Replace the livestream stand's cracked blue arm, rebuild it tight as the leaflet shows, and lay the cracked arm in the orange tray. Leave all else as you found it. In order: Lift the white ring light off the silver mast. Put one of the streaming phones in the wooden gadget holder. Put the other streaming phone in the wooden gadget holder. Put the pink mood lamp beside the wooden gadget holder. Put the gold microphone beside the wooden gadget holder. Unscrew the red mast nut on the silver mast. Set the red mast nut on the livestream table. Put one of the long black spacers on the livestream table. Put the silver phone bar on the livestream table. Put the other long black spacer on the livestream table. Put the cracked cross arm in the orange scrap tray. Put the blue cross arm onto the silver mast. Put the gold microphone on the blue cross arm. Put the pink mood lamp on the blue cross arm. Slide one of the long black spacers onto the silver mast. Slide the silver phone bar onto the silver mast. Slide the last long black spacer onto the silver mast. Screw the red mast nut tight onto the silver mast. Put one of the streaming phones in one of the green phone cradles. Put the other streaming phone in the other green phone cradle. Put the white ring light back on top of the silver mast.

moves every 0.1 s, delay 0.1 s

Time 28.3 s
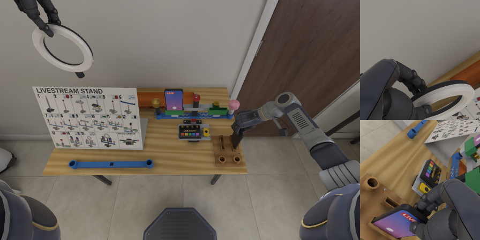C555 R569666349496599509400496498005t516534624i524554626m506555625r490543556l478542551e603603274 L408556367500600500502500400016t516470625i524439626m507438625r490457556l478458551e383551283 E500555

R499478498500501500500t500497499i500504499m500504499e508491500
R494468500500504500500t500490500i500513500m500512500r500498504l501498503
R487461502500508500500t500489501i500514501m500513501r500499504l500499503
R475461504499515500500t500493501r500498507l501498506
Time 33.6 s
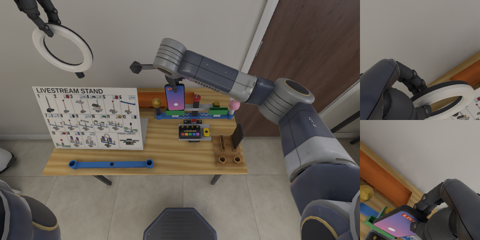C555 R494607364510599501497499600002t515536624i524553626m507554625r490541557l478541552e564575316 L408557367500600500502500400016t516470625i524439626m507438625r490457556l478458551e384551282 E500555

R525508476500483500500e540513485
R526513475499483501500e540517481
R526513478499483501500e539516478
R524514482500482500500e537516475 Lt505472489m498511495
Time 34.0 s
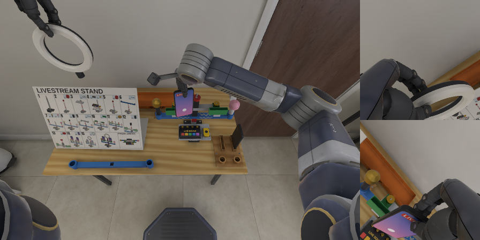C555 R504609355509600504474499597002t515536624i524553626m507554625r490542556l478542551e580579310 L408557367500600500502500400016t516470625i524439626m507438625r490457556l478458551e383551282 E500555

R524515486500482500500e535515472
R525516490500483500500e532513471
R525516493500483500500e529511471
R525516496500482501500e525510471 Lm500510496
